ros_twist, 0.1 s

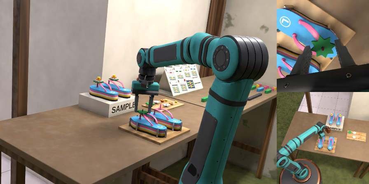R 477 -72 102, 0 0 -100, 44 90 0, 48. Camera -636 732 526, 80 -55 -25, -54 -83 11

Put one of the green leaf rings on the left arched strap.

twist: {linear: {x: 0.001, y: 0.001, z: -0.006}, angular: {x: 0.00, y: 0.00, z: 0.00}}
gripper: {position: 0.038}
